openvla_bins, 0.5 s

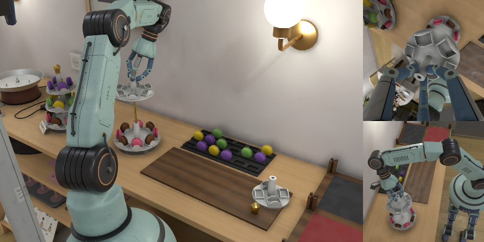R -176 -165 1378, -37 88 31, 74 48 -47, 18, tips 0 -19 147, 12 7 146, -16 9 147. Base. Camera 1656, -1 -88 -48

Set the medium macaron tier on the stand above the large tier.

129 183 158 129 128 127 6 128 128 128 128 128 128 128 128 128 128 128 128
